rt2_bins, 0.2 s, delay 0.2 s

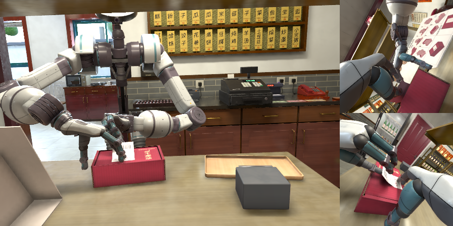R 791 -82 73, 10 25 -96, 33 91 27, 119, tips 21 -13 152, 30 130 154, 6 132 154. L 715 -32 120, 91 17 -37, -41 46 -79, 28, tips 21 -34 153, 30 -82 154, 5 -82 155. Base. Camera 1620 2 386, -96 18 -19, 19 98 -4

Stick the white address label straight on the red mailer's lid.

0 128 128 128 128 128 128 0 128 128 128 128 128 128 127 127 129 128 128 128 128 128 128 194 128 128 128 128 128 128 128 128 128 128 128 128
